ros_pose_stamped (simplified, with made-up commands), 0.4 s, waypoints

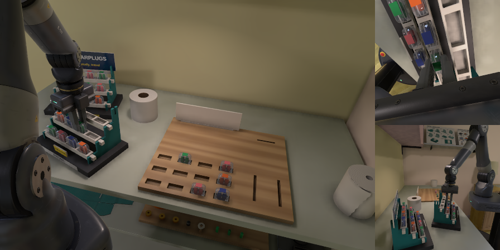R 366 227 845, 0 1 -100, 100 -3 0, 16. Base. Camera -40 -365 1320, 72 39 -58, 50 -86 5
pose: {position: {x: 0.3658, y: 0.2274, z: 0.8453}, orientation: {x: -0.716, y: -0.698, z: -0.004, w: 0.004}}
gripper: {position: 0.0157}
base: {forward: 0.0000, left: 0.0000, turn_left: 0.000}

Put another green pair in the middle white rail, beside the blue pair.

pose: {position: {x: 0.3664, y: 0.2272, z: 0.8448}, orientation: {x: -0.716, y: -0.698, z: -0.003, w: 0.004}}
gripper: {position: 0.0307}
